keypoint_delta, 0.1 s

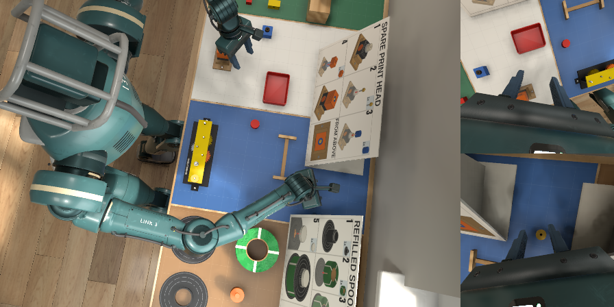R 277 1315 176, 43 90 9, 20 0 -98, 43. L 46 1193 564, 27 94 -21, -63 1 -78, 54. Base. Camera 1368, 1 98 22, 100 -1 0

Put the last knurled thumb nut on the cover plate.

R493518496502499498500499498 L500500500
